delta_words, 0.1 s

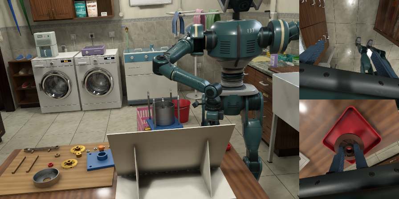R 257 568 1114, 1 100 0, 33 0 94, 23. L 813 295 1098, 0 100 0, -99 0 15, 110. Base. Camera 1463, -2 33 95, 100 6 0

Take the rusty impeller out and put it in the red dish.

R right 2 down 26 away 5 tipaway 0 close 23 L right 0
